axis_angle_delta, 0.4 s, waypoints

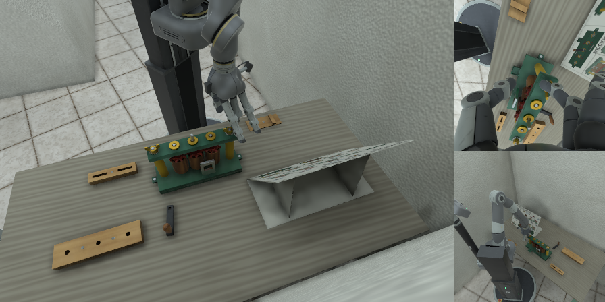R 341 -182 214, 4 -1 -100, 96 -29 4, 47, tips 0 -39 176, 30 122 159, 0 31 177, -30 122 159. Base. Camera 665 -606 781, -34 45 -83, 80 60 0

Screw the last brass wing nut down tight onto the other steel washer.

position: 2.2 -2.4 -0.2; rotation: -0.03 0.08 1.00 1.0; gripper: 5.3; thumb: 0.0 0.0 0.0; index: 0.0 0.3 -0.3; middle: 0.0 0.6 0.1; ring: 0.0 0.3 -0.3
base: 0.0 0.0 0.0
